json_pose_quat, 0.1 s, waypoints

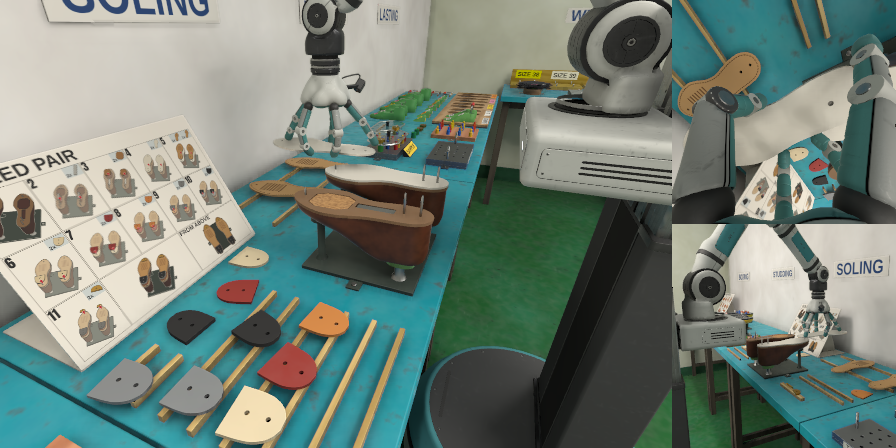R 553 51 976, 0 0 -100, -17 99 0, 74, tips 0 -45 146, 102 -33 138, 26 36 146, -26 36 146, -102 -33 138. Base. Camera 208 773 1209, 36 -80 -48, -91 -40 -1
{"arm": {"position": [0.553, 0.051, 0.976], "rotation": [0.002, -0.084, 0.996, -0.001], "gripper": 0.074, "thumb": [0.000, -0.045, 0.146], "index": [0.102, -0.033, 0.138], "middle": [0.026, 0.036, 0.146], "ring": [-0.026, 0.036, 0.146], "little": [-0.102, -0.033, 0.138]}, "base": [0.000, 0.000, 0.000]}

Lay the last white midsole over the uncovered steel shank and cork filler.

{"arm": {"position": [0.507, 0.105, 0.991], "rotation": [0.001, -0.083, 0.997, 0.002], "gripper": 0.059, "thumb": [0.000, -0.041, 0.145], "middle": [0.025, 0.034, 0.146], "ring": [-0.025, 0.033, 0.146], "little": [-0.103, -0.034, 0.137]}, "base": [0.000, -0.001, 0.000]}
